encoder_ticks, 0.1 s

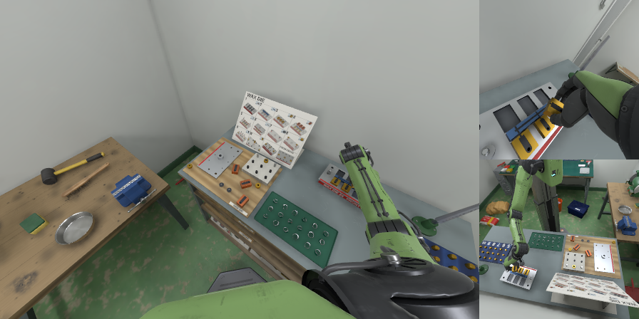R joints 16 44 74 -98 103, 422 -602 100, 7 -12 -99, -45 -89 7, 29, tips 15 24 124, 23 68 125, 6 68 125, -10 43 55. Torso joints 822. Base. Camera 126 -13 722, 63 -10 -77, -15 -99 0
2231,2545,2885,935,3218,29,15,24,124,23,68,125,6,68,125,-10,43,55,822,0,0,2048

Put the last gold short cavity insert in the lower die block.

2293,2538,2799,888,3254,14,17,44,119,22,58,123,6,58,121,-10,43,56,822,0,0,2048
